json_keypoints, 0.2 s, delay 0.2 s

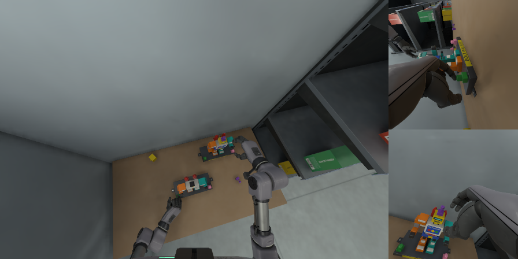R 404 -214 331, 31 29 -90, 94 7 34, 50, tips 15 15 124, 23 79 125, 5 79 125, -11 40 66, -27 37 60. L 158 129 60, 84 19 -51, -33 92 -20, 21, tips 15 -23 124, 23 -73 126, 5 -43 74, -11 -40 66, -27 -38 59. Base. Head 0 66. Camera 220 0 980, 41 0 -91, 0 -100 0
{"right": {"points": [367.2, -249.4, 439.6, 371.8, -216.8, 319.1, 436.9, -211.7, 343.0], "thumb": [15.1, 14.8, 124.3], "index": [23.4, 79.3, 125.2], "middle": [5.0, 79.3, 125.4], "ring": [-11.3, 39.9, 66.2], "little": [-27.0, 37.5, 59.5]}, "left": {"points": [57.6, 106.6, 120.9, 151.7, 148.1, 55.8, 165.0, 110.4, 63.8], "thumb": [14.8, -22.5, 124.2], "index": [22.8, -73.3, 125.5], "middle": [5.0, -43.2, 73.7], "ring": [-11.3, -39.9, 65.6], "little": [-27.1, -37.8, 59.2]}, "base": [0.0, 0.0, 0.000], "head": [0.001, 1.152]}

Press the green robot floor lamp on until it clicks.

{"right": {"points": [366.6, -249.5, 439.4, 371.0, -216.9, 318.8, 436.5, -211.8, 342.9], "thumb": [15.1, 14.5, 124.3], "index": [23.0, 79.5, 125.2], "little": [-27.0, 37.5, 59.6]}, "left": {"points": [54.4, 105.9, 111.6, 147.0, 148.2, 45.3, 159.8, 112.4, 51.5], "thumb": [14.9, -22.7, 124.2], "index": [21.8, -68.1, 125.5], "middle": [5.0, -43.2, 73.8], "ring": [-11.5, -39.9, 65.7], "little": [-27.3, -37.7, 59.3]}}
